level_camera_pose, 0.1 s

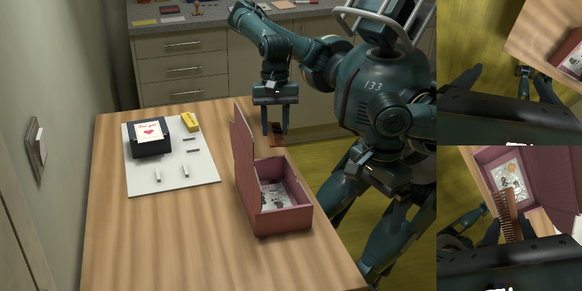R 118 585 985, 0 98 -20, -100 0 -2, 39. L 270 580 663, 0 100 0, -45 0 90, 110. Base. Camera 760, -2 54 84, 100 5 0
R529646496500598480400500498039 L567645416500600500455500590110 B500500500

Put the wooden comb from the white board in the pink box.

R530656485502598480401500489034
